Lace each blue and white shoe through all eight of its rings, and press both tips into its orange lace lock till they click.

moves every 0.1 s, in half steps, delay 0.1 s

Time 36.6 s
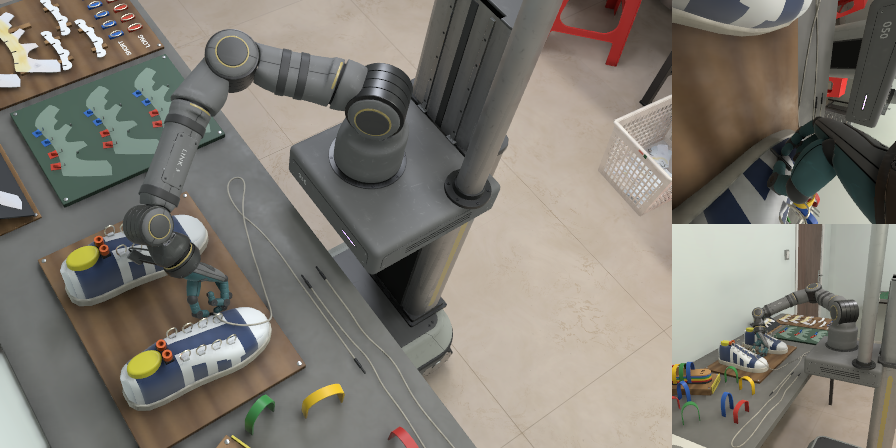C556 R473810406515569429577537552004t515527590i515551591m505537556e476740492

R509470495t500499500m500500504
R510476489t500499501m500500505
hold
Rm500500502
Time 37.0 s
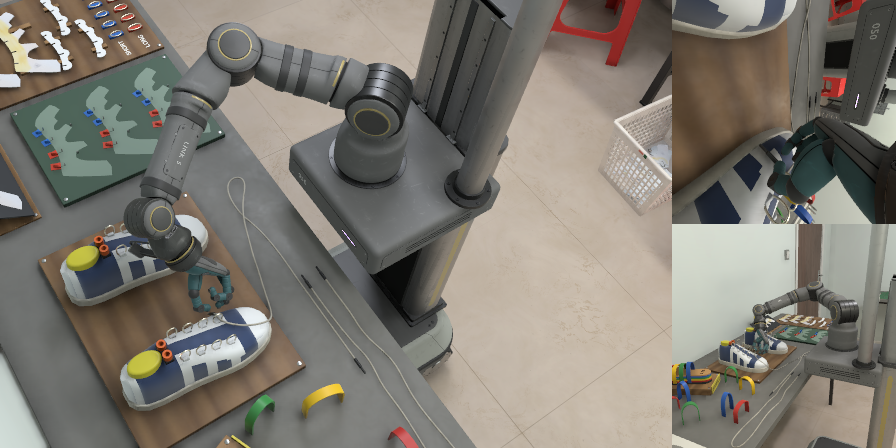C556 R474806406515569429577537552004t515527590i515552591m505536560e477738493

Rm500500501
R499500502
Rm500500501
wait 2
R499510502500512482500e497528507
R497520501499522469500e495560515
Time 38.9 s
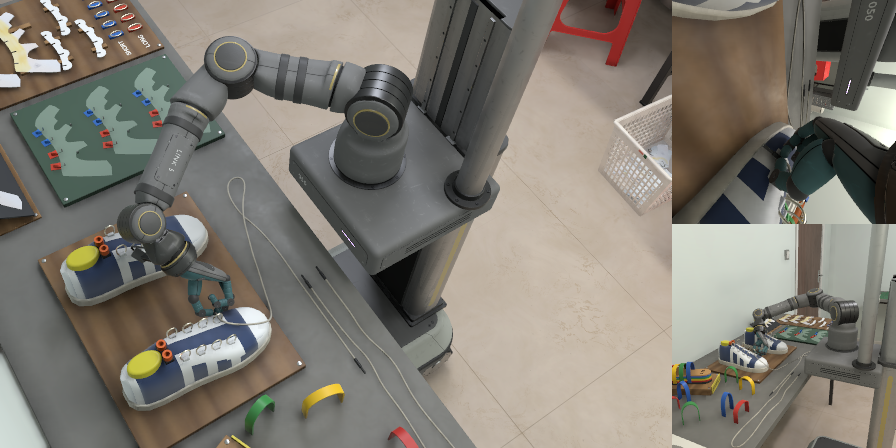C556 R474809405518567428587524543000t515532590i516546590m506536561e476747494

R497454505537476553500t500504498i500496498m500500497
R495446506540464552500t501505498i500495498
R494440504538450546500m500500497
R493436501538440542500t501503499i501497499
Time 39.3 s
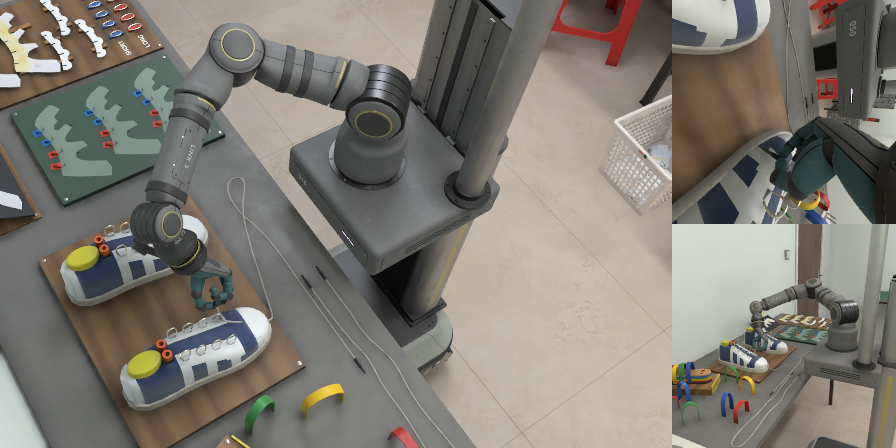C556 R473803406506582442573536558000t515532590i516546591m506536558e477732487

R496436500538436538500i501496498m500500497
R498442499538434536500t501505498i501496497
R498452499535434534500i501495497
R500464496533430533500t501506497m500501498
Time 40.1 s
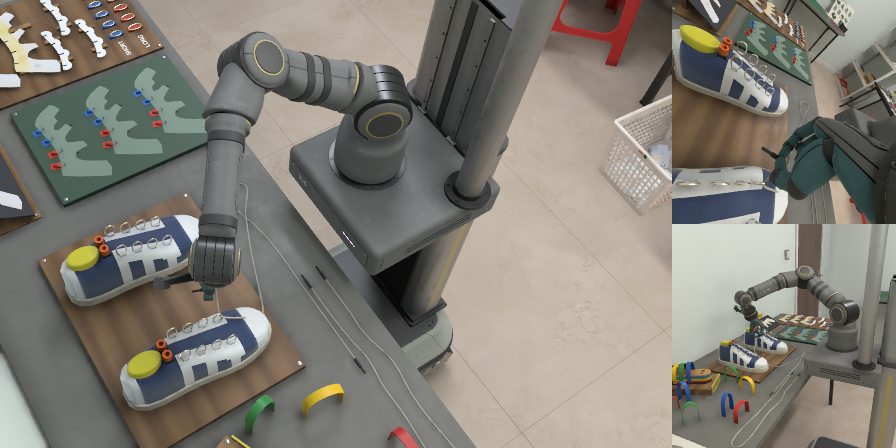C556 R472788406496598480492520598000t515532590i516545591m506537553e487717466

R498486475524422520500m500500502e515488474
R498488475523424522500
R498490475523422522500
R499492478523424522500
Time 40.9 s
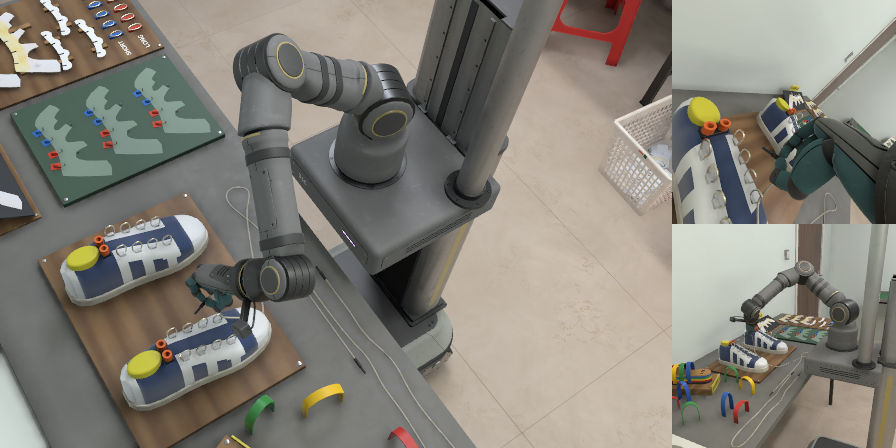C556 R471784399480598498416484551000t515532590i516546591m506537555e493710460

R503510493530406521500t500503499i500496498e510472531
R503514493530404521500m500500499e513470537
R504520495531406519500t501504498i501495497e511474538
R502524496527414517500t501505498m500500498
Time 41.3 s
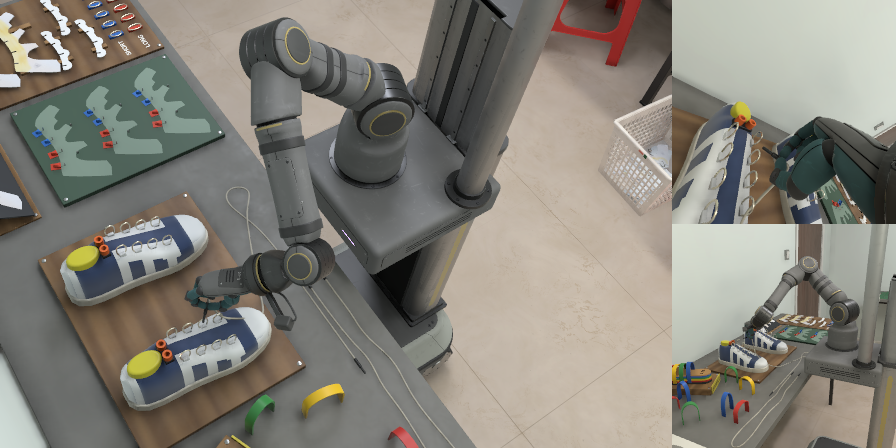C556 R471785398470595501405470504000t515532590i516546591m506537555e495706464

R501528498522432515500t501506497i501494496
R499532497515452509500t501505498i501495497
R497540496508474506500t501503499i501497498
R496546498t500502499m500500501
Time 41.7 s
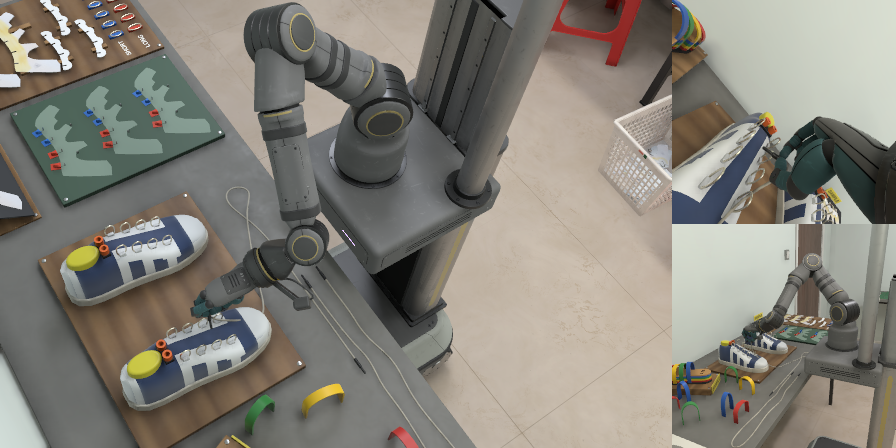C556 R472790397459591498420463452000t515532590i516545591m506537553e496703469

R496536498m500500502
hold
hold
hold
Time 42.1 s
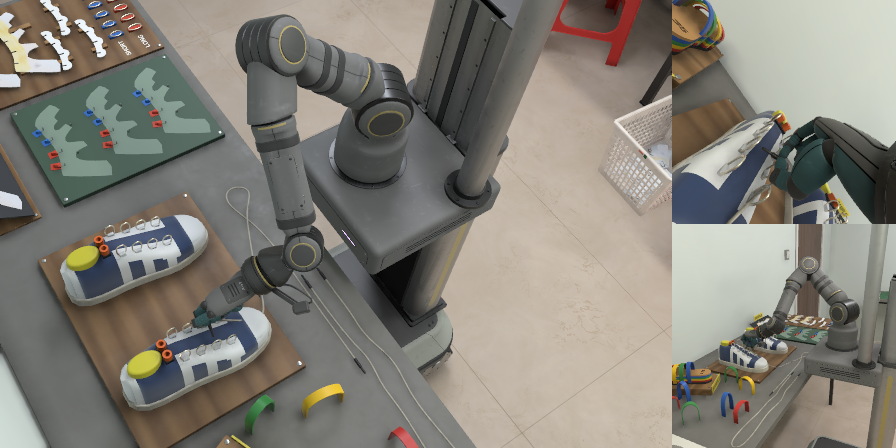C556 R471796396458591497423463448000t515532590i516545591m506537554e493707467

hold
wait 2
R498510499484498488500e484510524
R499520497468494478500
R504522491465492477500
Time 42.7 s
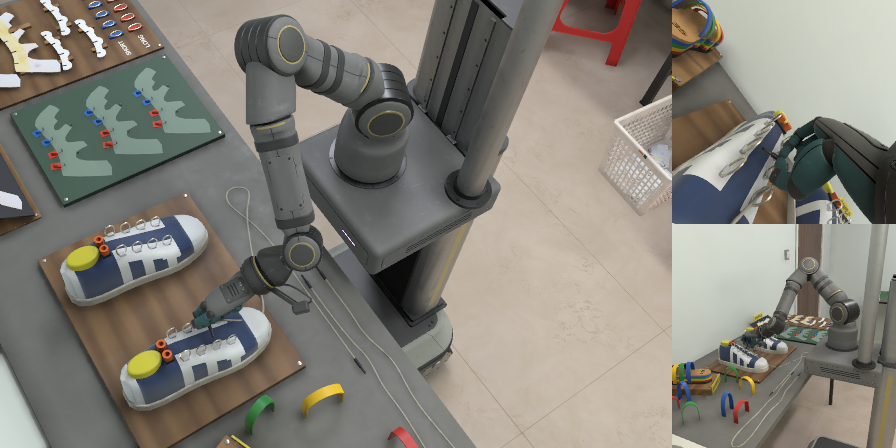C556 R471797396461592493422464449000t515532590i516545591m506537555e493707467

R510516483471492482500
R513512477478492485500
R510512478480492486500
R505512485481492489500
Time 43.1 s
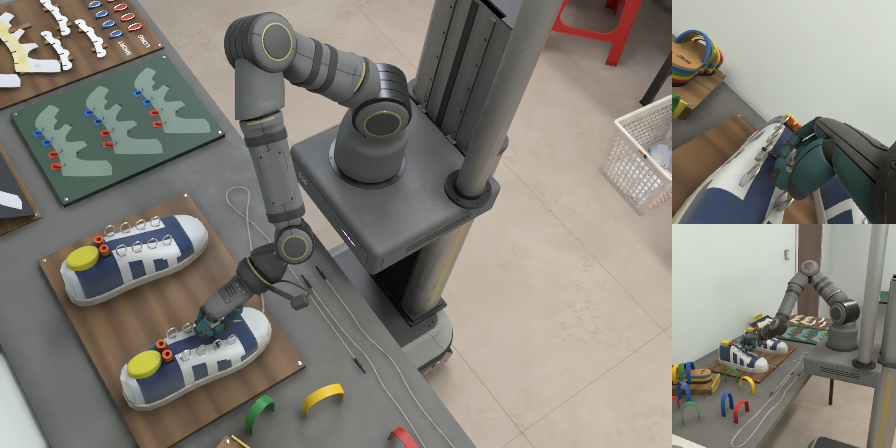C556 R473800392473593476420464452000t515532590i516545591m506537555e489711472

R503512488485492491500t500501500i500498499
R503508495490494493500i500499500
Rt500499500i500501500
R500500500498500499500t500499500
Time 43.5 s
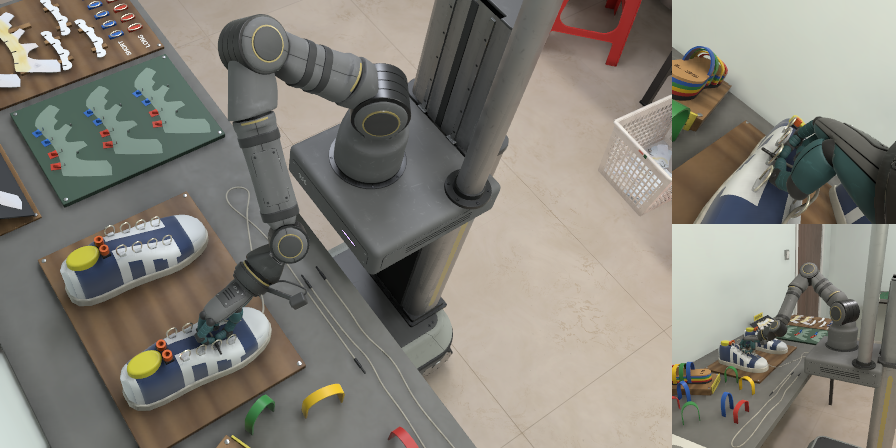C556 R474802390479592467420465451000t515532591i516546591m506537555e486714474

Rt500498500i500502500
Rt500497500i500503500
Rt500497500i499505500m500500502
Rt500497500m500499504
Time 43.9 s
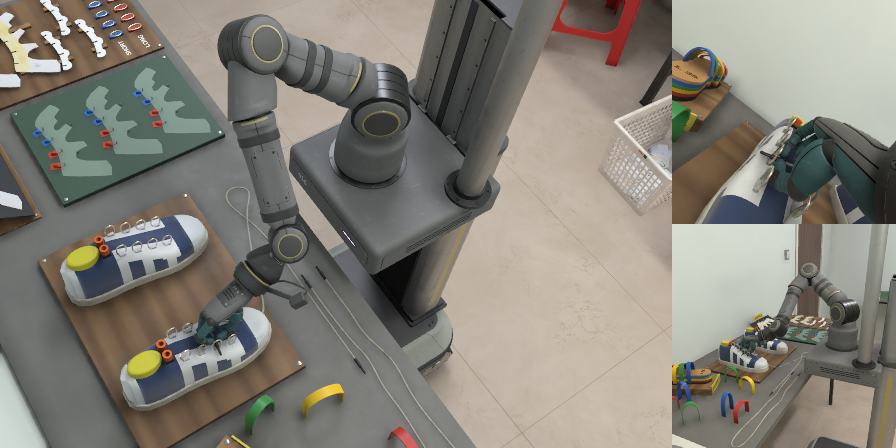C556 R474802390479592467420464452001t515529591i516548591m506537555e486714474

Rm500500505
Rm500500505
R499498502
R502486505m500500503
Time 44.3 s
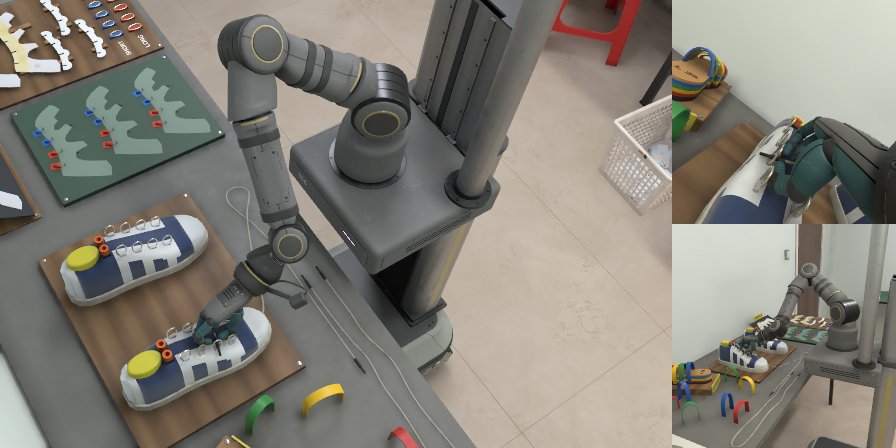C556 R474802390479592467420464452004t515527591i515551591m506537560e486714474

R505474509505502503500
R508466506522506515500e531464477
R513468501542514528500e539466441
R515476492557520538500e540484406
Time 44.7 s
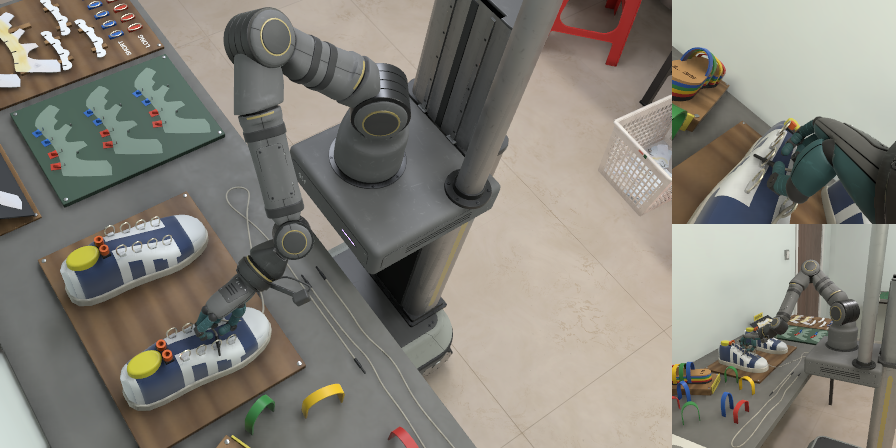C556 R475798391474593473421464451004t515527591i515552591m506537562e488711474

R516484485565524541500e537506387
R517494477565526541500e533530378
R520502472562526538500e534552377
R516516470555524534500
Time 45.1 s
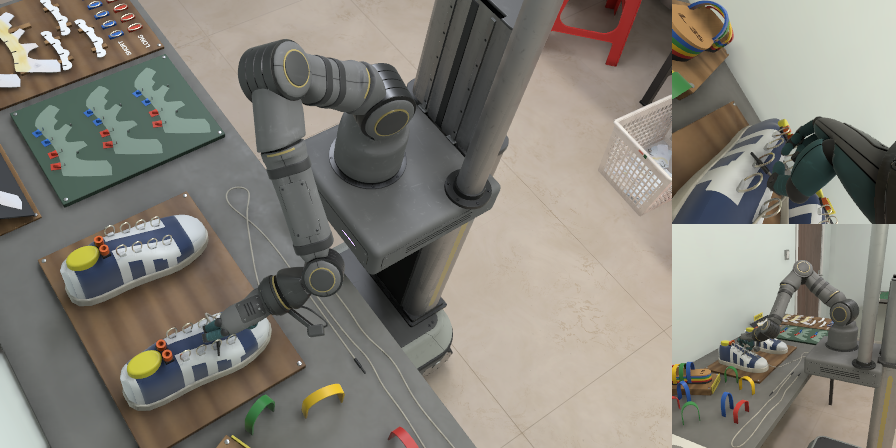C556 R477795390451586511423463448004t515527591i515552591m506537562e495710457

R509528471545520528500
R502526481529512518500
R500514491
hold
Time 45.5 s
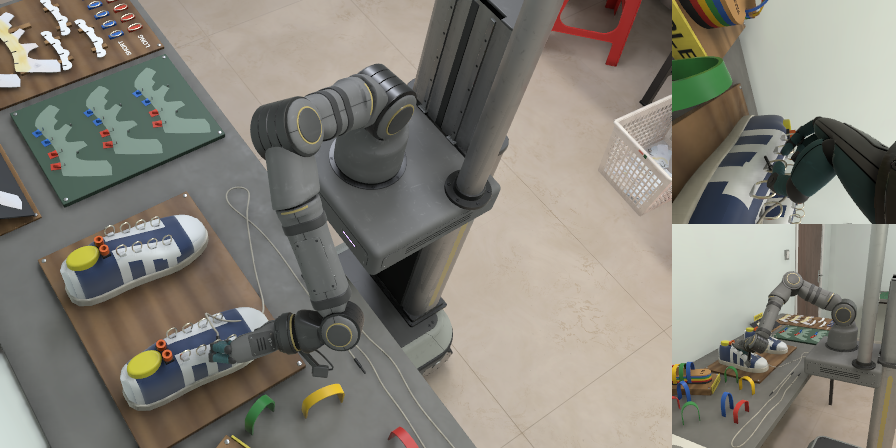C556 R479799386441572537423464448004t515527591i515552591m506537562e500721440

hold
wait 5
R498498499
hold
hold
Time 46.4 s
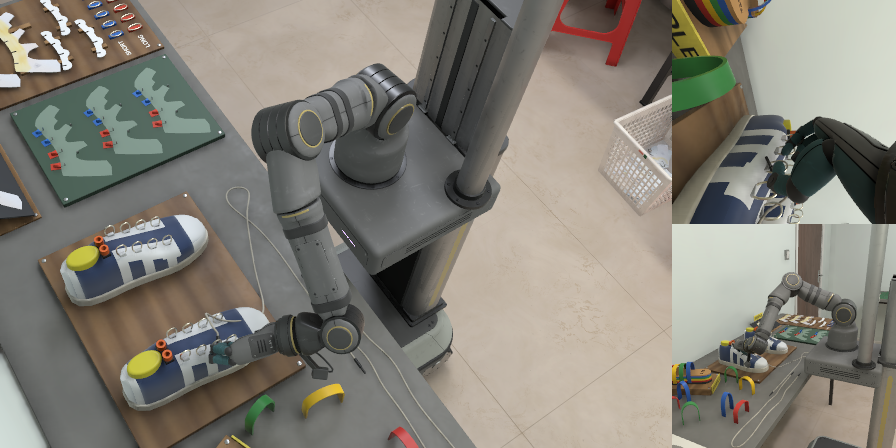C556 R478799386441571538423464448004t515527591i515552591m506537562e501722439

hold
R490510502493522497500
R484520501486540491500
R480526504486540491500
R486522507t500503500i500498501
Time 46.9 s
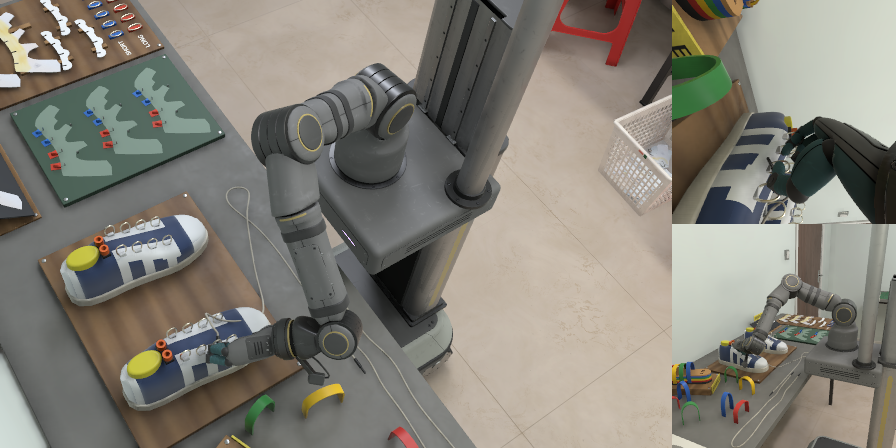C556 R477800386446574541417464457004t515527591i515552591m506537562e501725437

R491512509t500505500i500496501
Ri500495500
Rt500504500i501494500
Rt500503500i501495500
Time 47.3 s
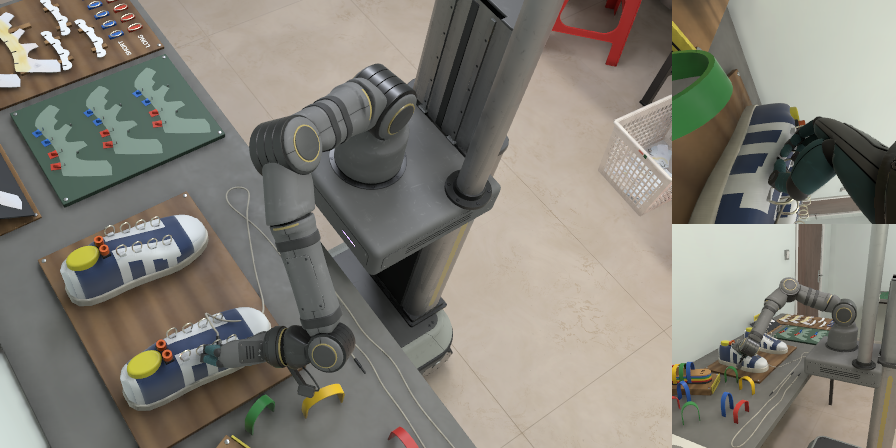C556 R476803386452576543413464466000t515531591i515548592m506537563e500728436

Rt500503500i501495500
R496500503t500503500i500497499
R499504497503494495500t500501498
R503508493504488491500t501504497i501495497m500500498
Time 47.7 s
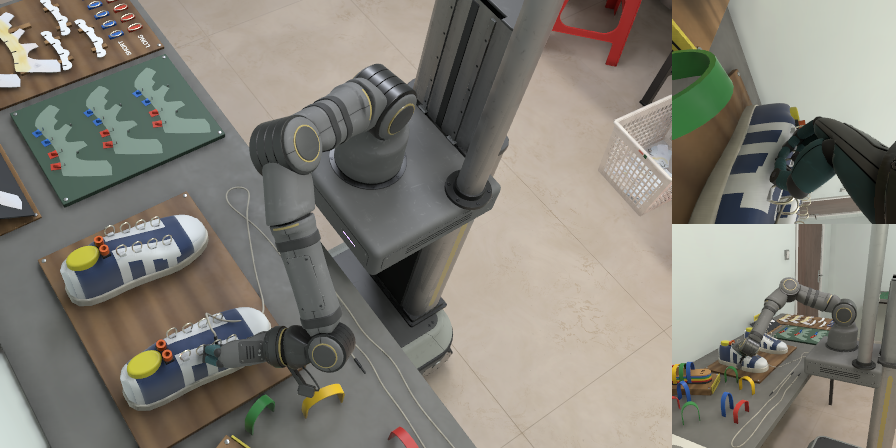C556 R476803386452576543413464466000t514532591i516544593m506537563e500728436

R508512488505480485500t502507495i502493495m500500497
R510514487507476481500t501505497i501495497
R508516488508476479500t500503498i499497498m500500497
R505518494505478480500t500502499i498498499
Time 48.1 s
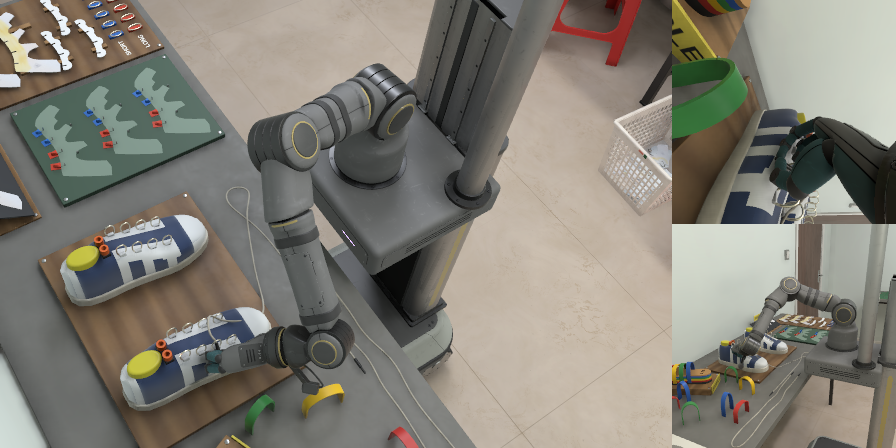C556 R477805385453578541414472457000t515533590i519544592m506537560e499727437

R502514496504486486500t501501500i501499500m500500501
Rt501500500i502500500
Rt501499500i502501500
Rt500497500i501502500
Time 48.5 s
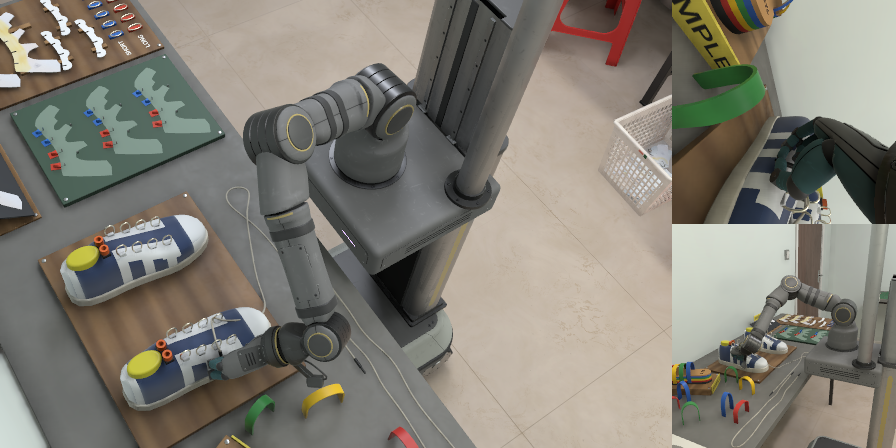C556 R478808383456581540417481448000t515532591i517544593m506537560e498726439

Rt500494500i500508500m500500501
Rt500496500i499507500
Ri498506499m500500502
Rt500499500i498502499
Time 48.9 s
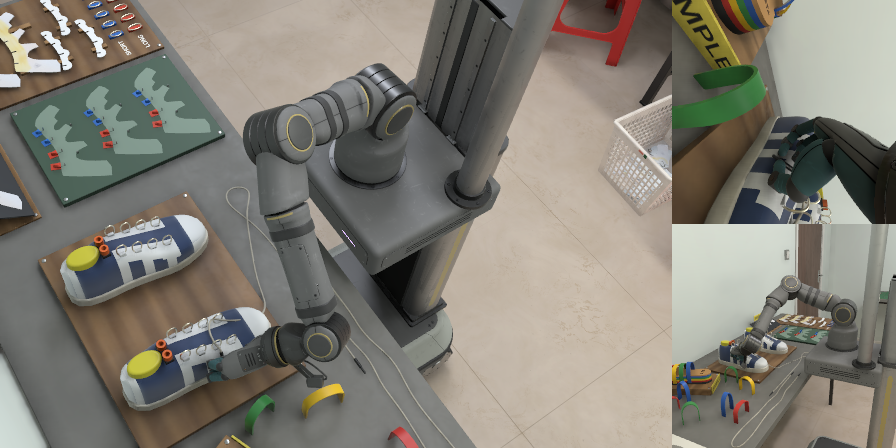C556 R478808383457581540417481448003t515528590i518550592m506537561e498726439

Ri498501500
R500496500
R506488496500500504500i499500500e502502496
R511478494502500510500
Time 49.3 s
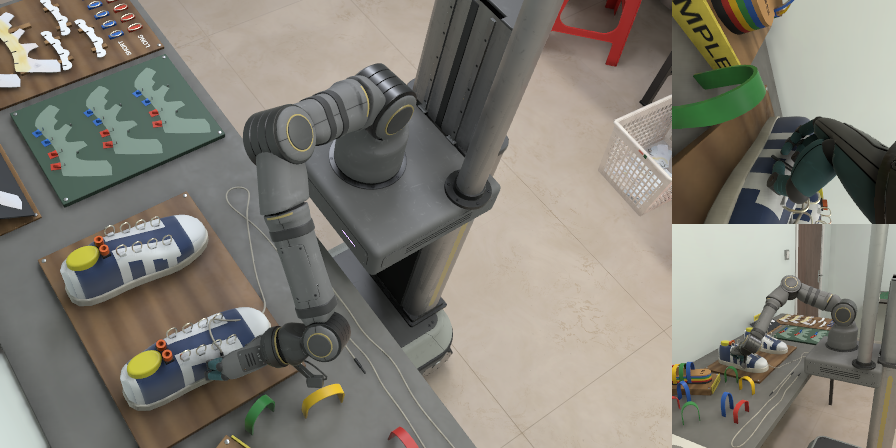C556 R478808383457581540417481448005t515527590i516552592m506537562e498726439

R507470503505500518500
R498468514507500523500
R492476516505500518500
hold
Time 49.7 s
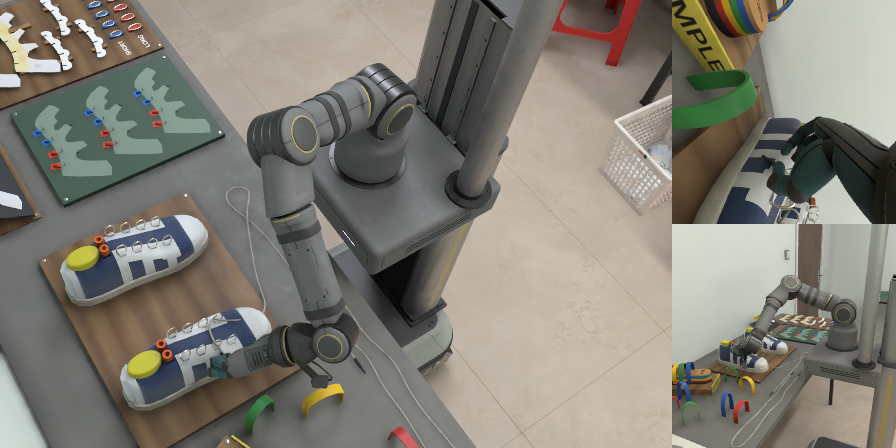C556 R479803383450576541419475447005t515527590i515552592m506537562e499725438

hold
hold
R499498502
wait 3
R496508505506492496500
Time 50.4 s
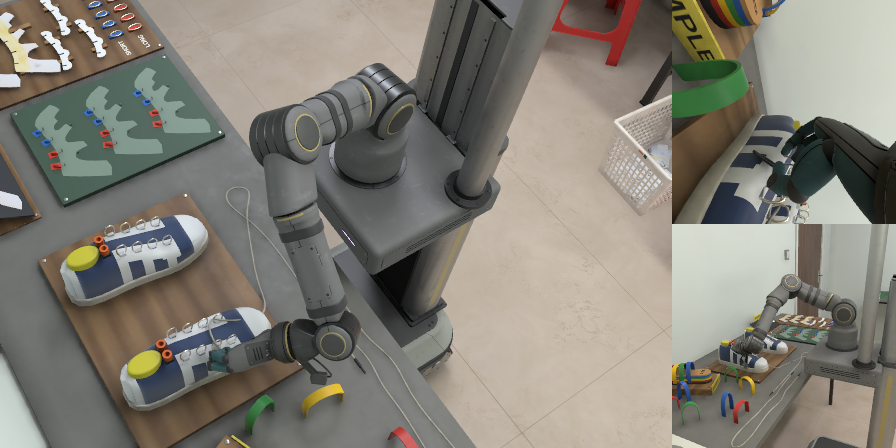C556 R479802385447573542420472447005t515527590i515552592m506537562e500724438

R492518507512486493500
R489520510511486492500
R489516510t500503500i500497500
R490508507t500505500i500495500
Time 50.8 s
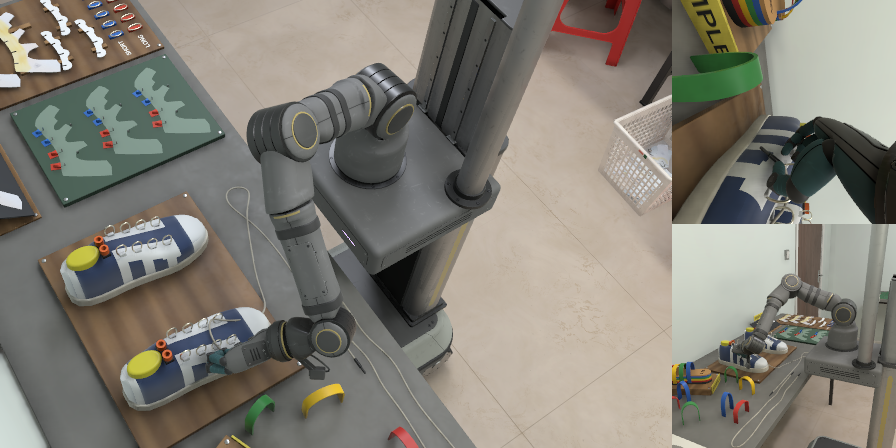C556 R477804386446573542423478440005t515527590i515552592m506537562e499724439

R494504504
Ri501495500
Rt500503500i501495500
Rt500500501i500498500
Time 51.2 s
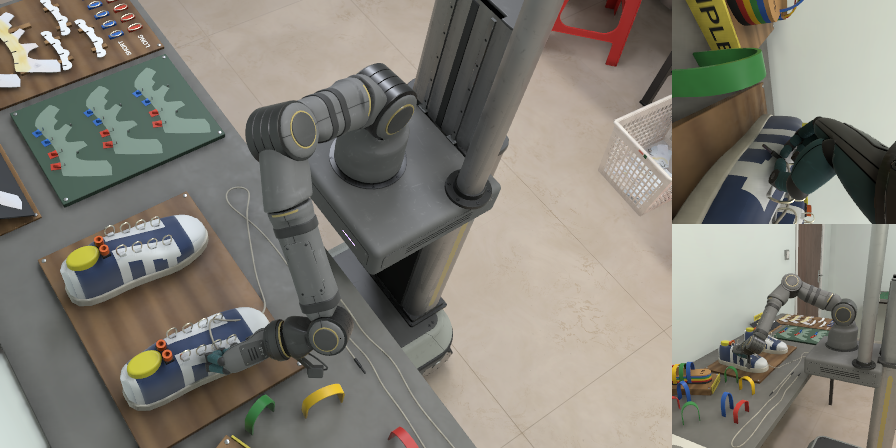C556 R477805386447573542423478440000t515531590i516547591m506537562e498724440

Rt500500499i500499499
Rt500502498i500498498m500500498
R499500502498500499500t501502498m500500497
R504492495487502490500t501503499i501497499
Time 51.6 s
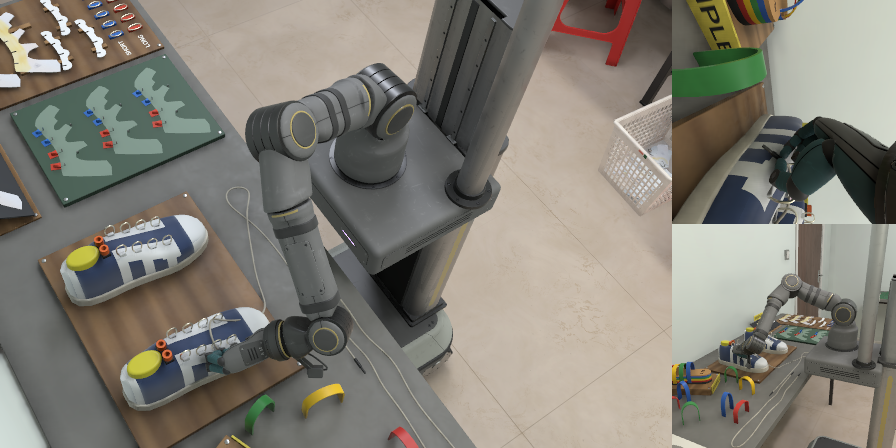C556 R477805386447573542423478440000t514531590i516546591m506537561e498724440

R511482485473502478500m500500497
R519470474459500470500t500503499m500500497e480470543
R526464464451496468500i500496498e478468552
R532456451445490467500t500504498i500495498m500500497e480470552
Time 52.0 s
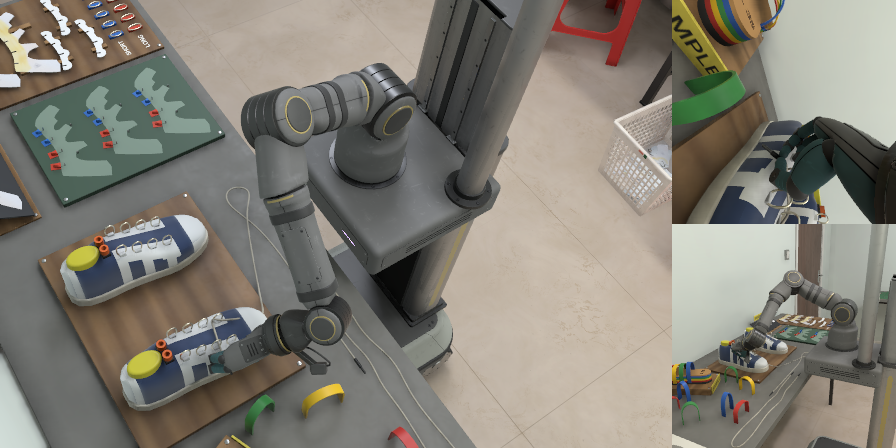C556 R479803383457585530420479444000t515532590i516545591m506537558e497721443

R537452440445488467500t501505498
R542448429449486472500t501506498i501494497m500500498
R547448423458488476500t501507497m500500498
R556448414468490483500i501494496
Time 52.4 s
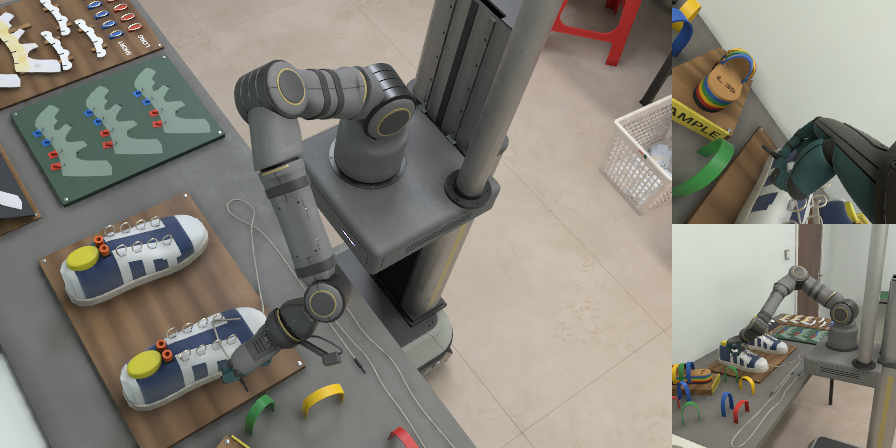C556 R487795371473596498420476446000t515532590i516545592m506537555e494716451

R562448405476494486500m500501498e516512466
R566448401480494491500e524520449
R566450401486496493500e531524444
R560454409489496495500
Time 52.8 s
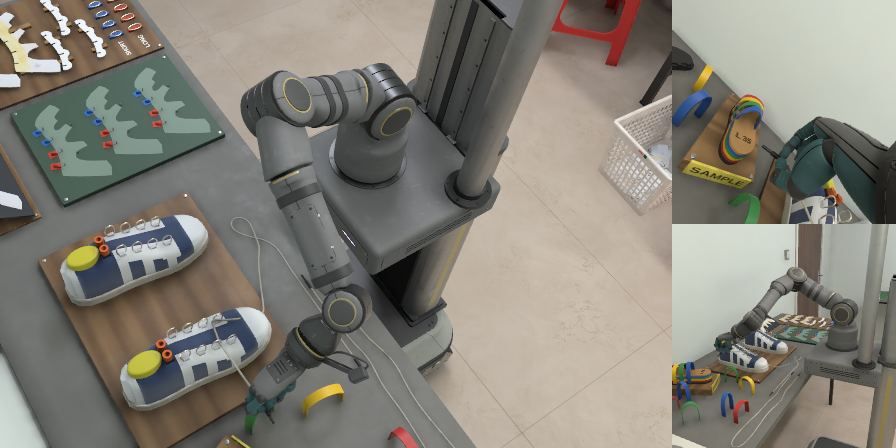C556 R498786354481597483420475446000t515532590i516545591m506538553e496717447

R554458417
R545464433
R536470446
R522480466
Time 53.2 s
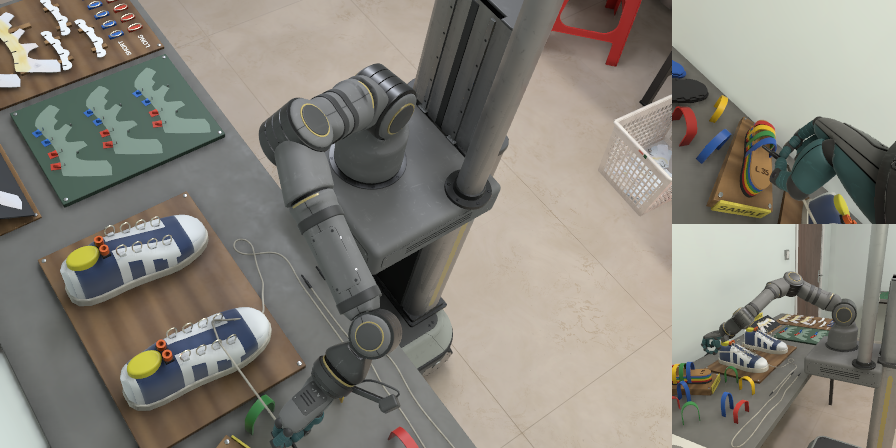C556 R507779340483597480420475446000t515532590i516545591m506538553e504721437

hold
hold
hold
hold
hold
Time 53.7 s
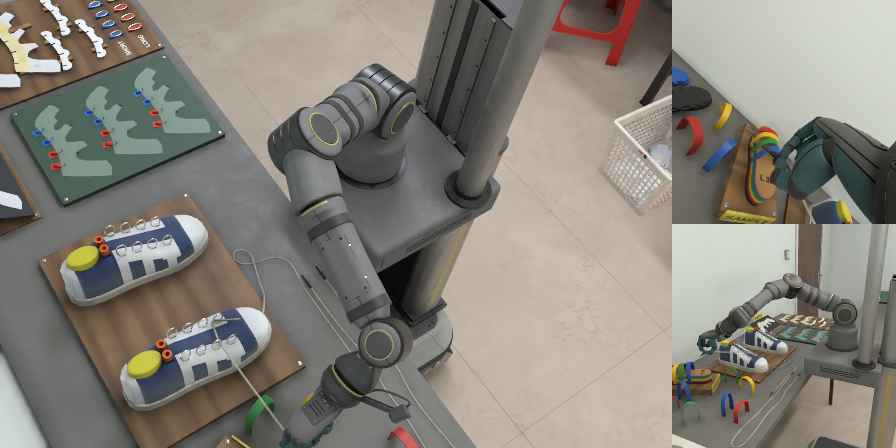C556 R510777337483596480420474446000t515532590i516545591m506538553e507722434

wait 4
R497498505500504500500
R491496524496520500500
R484492548494542499500
R475488572489564499500
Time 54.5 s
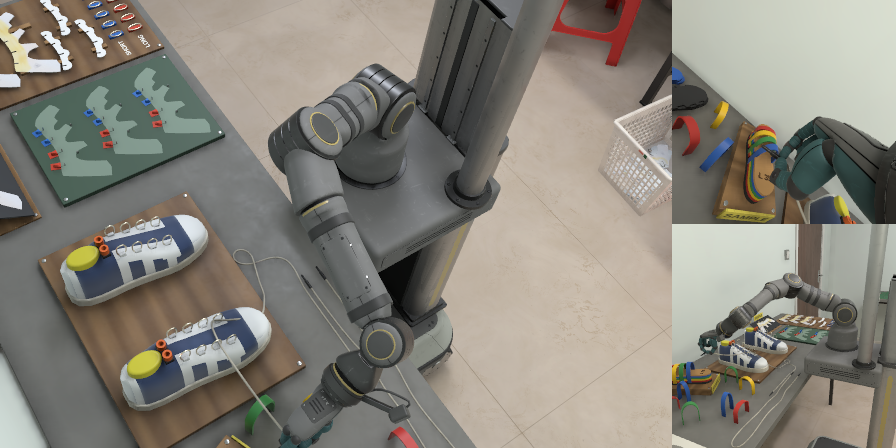C556 R509777339482596480417474451000t515532590i516545591m506538553e507722434

R470486588487578499500e504492502
R467488595486586498500
R464490596486590496500
R464494587486588493500e509490500
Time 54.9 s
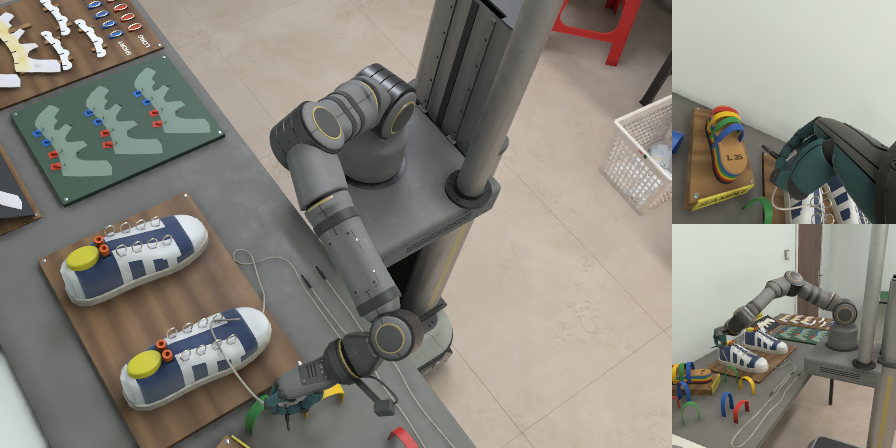C556 R504775353474595482404473494000t515532590i516545591m506538553e508720435

R465498579485584489500e516478503
R464502572483582483500e518470508
R464506567483580479500e499486513
R463510564482578476500e478502514
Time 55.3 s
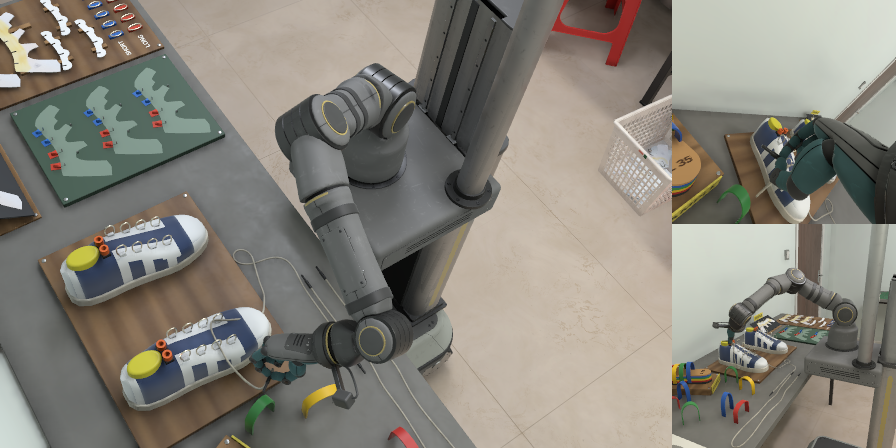C556 R498776366474596487412482543000t515532590i516545591m506538553e509717436

R462514562482576476500
R464516558482576476500
R466516555482576478500
R466516548482576478500
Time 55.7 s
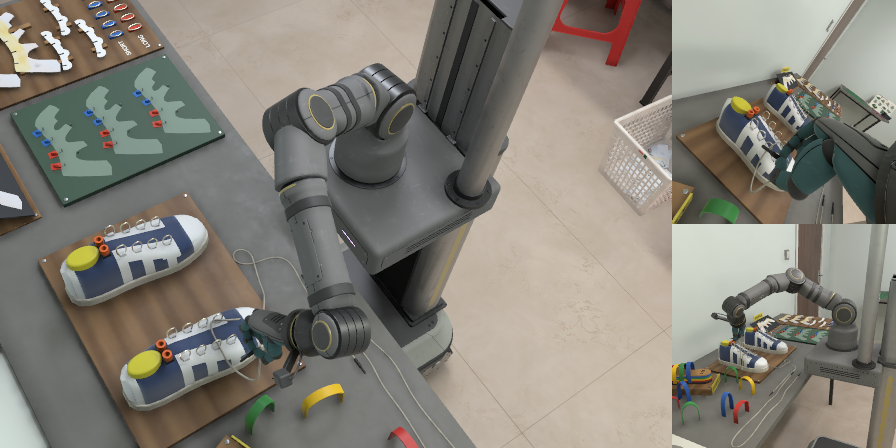C556 R492778377481597486439499579000t515532590i516545591m506538553e505717439

R464516543482576478500
R459516536479574479500
R451514528477574478500
R444514520474574479500
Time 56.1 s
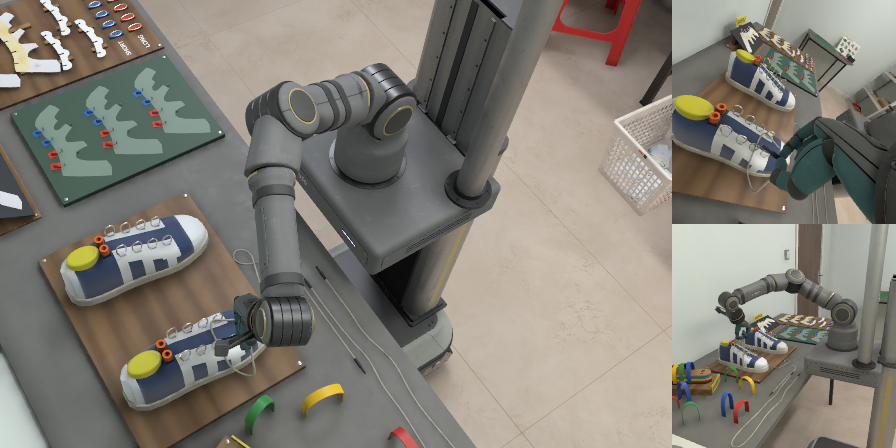C556 R486781383487597482481515597000t515532590i516545591m506538553e498719443

R440516514474574479500
R445516509474574481500
R452516508475576482500
R463516509474580481500
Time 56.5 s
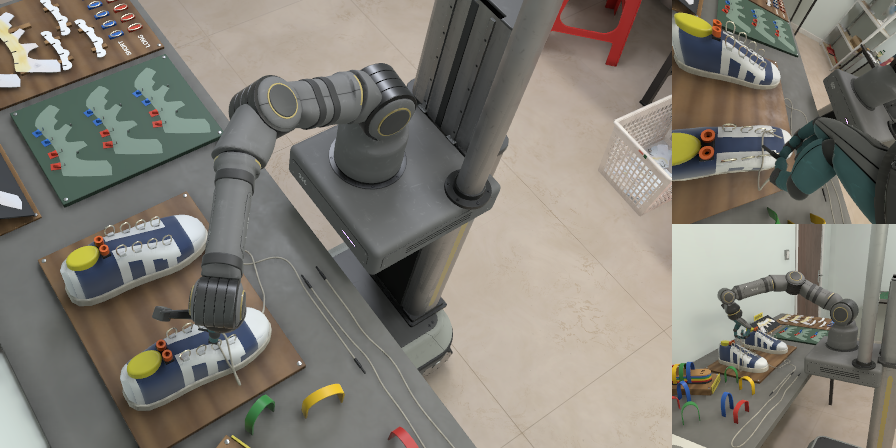C556 R476784385488595473527530592000t515532590i516545591m506538553e492722449

R471518511472584480500
R480520510474576481500
R485524508478564485500
R491534505485540491500
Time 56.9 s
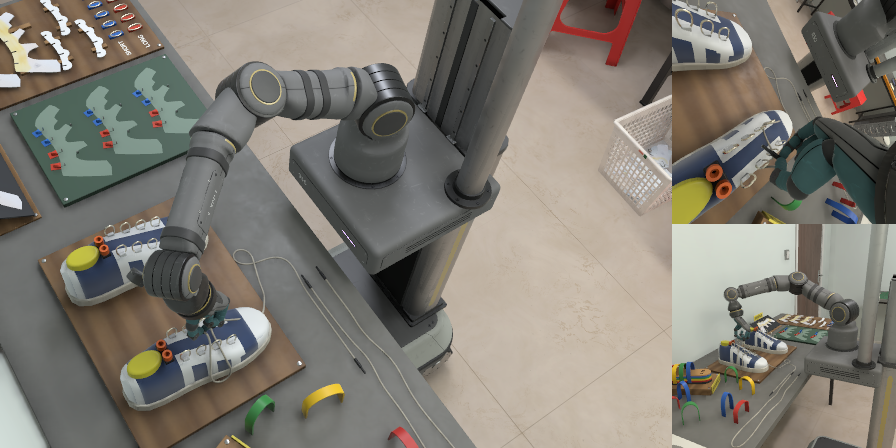C556 R471787386484593465565536567000t515532590i516545591m506538553e486723457

R493542501
R496534500
R498518499500500500500
hold
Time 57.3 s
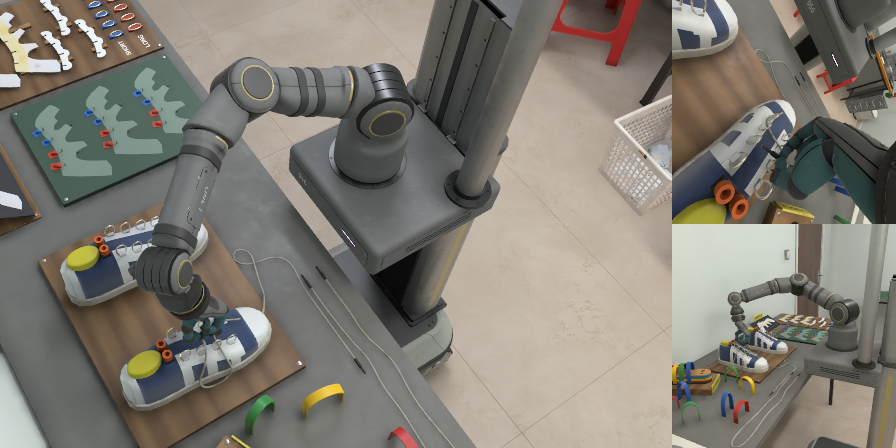C556 R470793386482591462577537552000t515532590i516545591m506538553e483725461

hold
hold
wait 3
R496510503509506504500
R492520503517510510500
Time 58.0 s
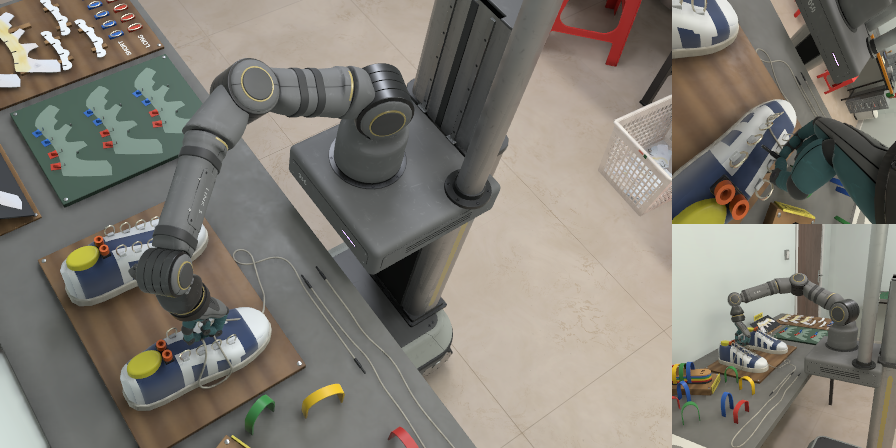C556 R470793386482591463577537552000t515532590i516545591m506538553e483726461

R489524510522512515500
R486518516520510514500
R484514521520510514500
R484512519518510513500
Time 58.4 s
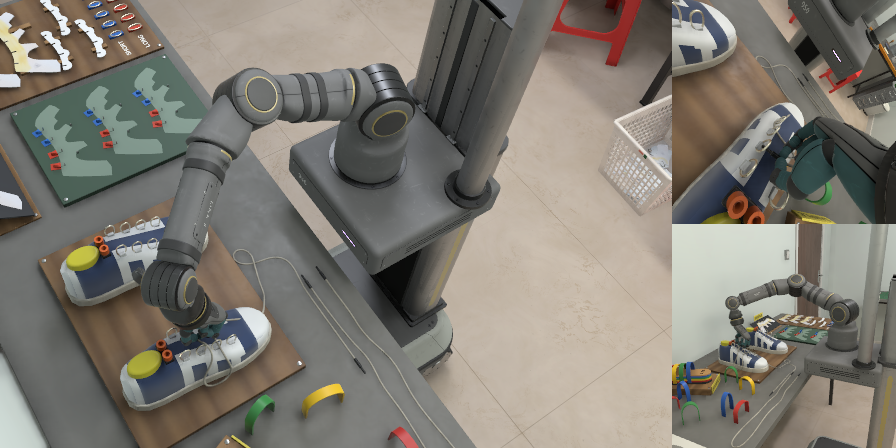C556 R468797388473593475578537551000t515532590i516545591m506538553e485726457

R487512514519508511500
R490510511515506509500t501505498i501495497
R493506506t500502499i500498499
Rt500499500i500501500
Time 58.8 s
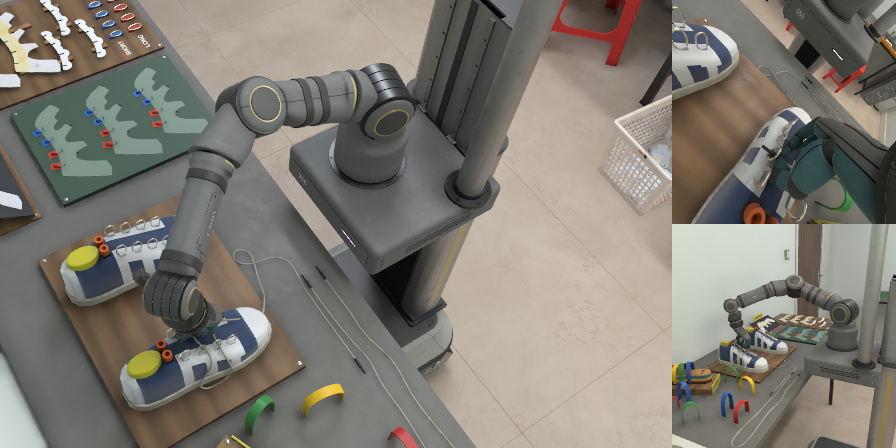C556 R465799391465593486577537552000t515532590i516545591m506538553e486727454

Rt500498500
Rt500498500i500502500
Rt500497500i500503500
Rt500496500i499504500
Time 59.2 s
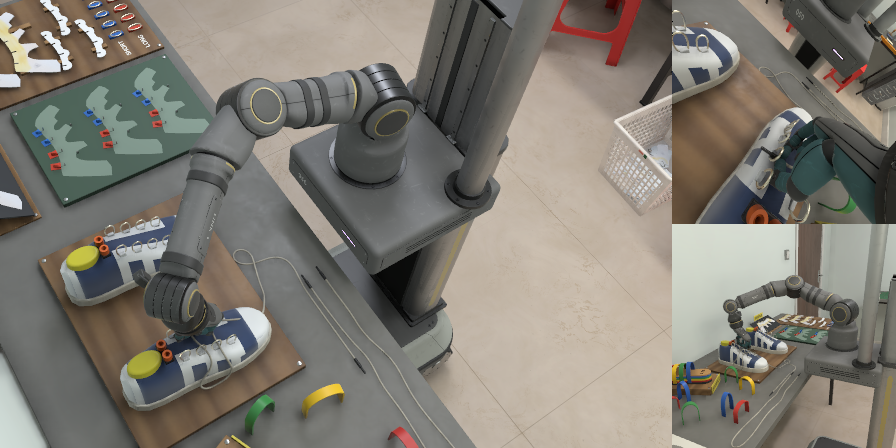C556 R465800391465593487577537552000t515530590i516546592m506538553e486727453

Rt500498500i499505500m500499504
Rt500498500m500500505
Rm500500505
R501496503m499500505
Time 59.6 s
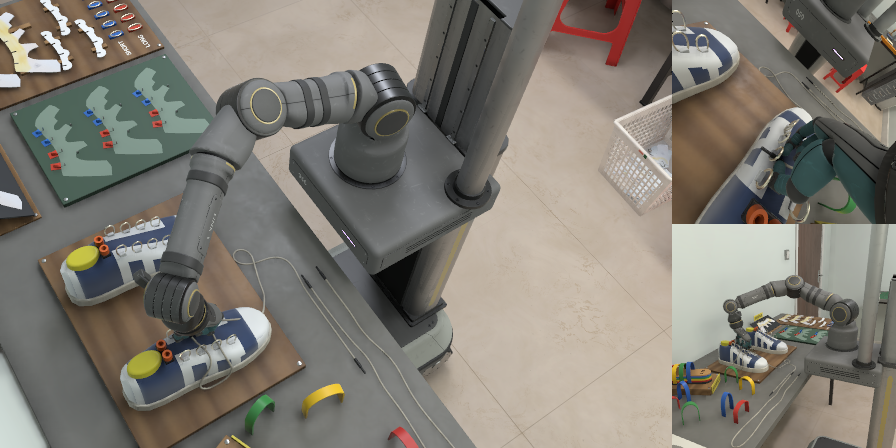C556 R465799391465593487577537552004t515528590i515552592m506537557e486727453

R506484505498500499500
R512470508492496494500m500499503
R511462514470484479500m500499502e478480569
R503466521446472464500
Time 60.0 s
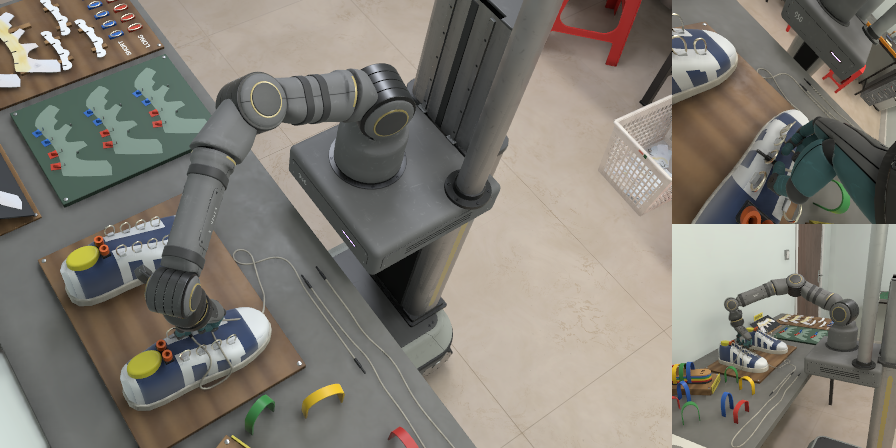C556 R467797392467593484577537552005t514527590i515552592m505537561e486726454

R490478531431466454500m500500501
R479492535429466453500
R472512531435470459500
R468528525445476466500
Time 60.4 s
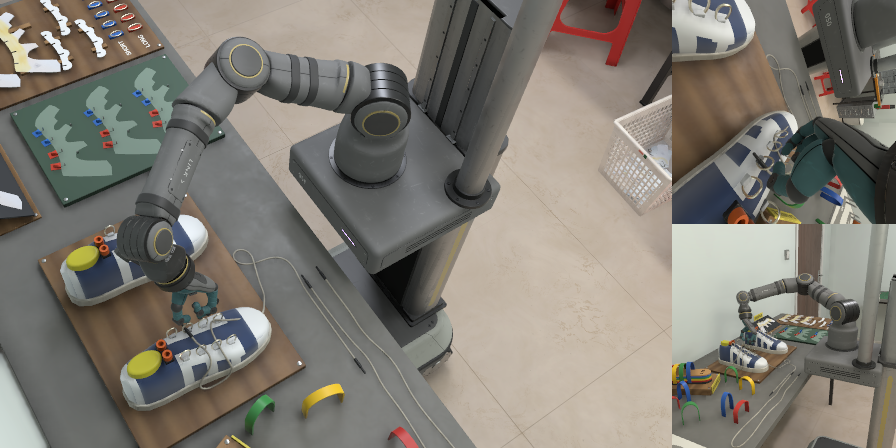C556 R466793395497584446577536553005t514527590i515552592m505536562e480727473

R477526516465486477500
hold
hold
R500500500
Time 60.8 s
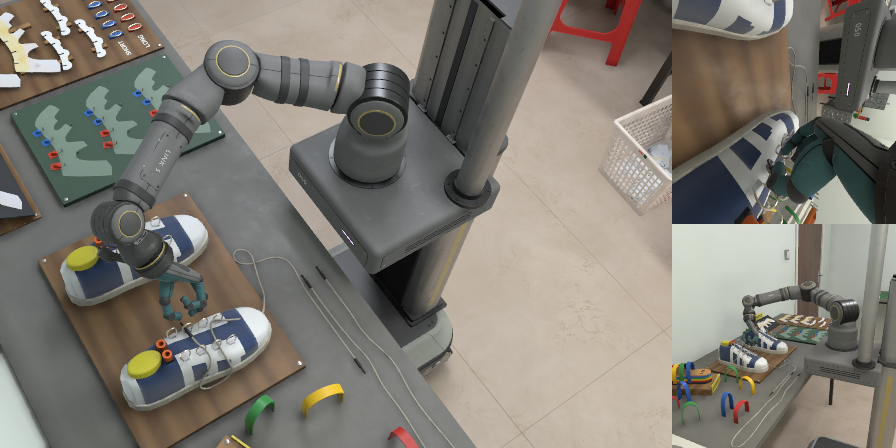C556 R463796397513571431577537552005t515527590i515552592m505536562e476737482

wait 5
R502500501500498500500
hold
hold
hold
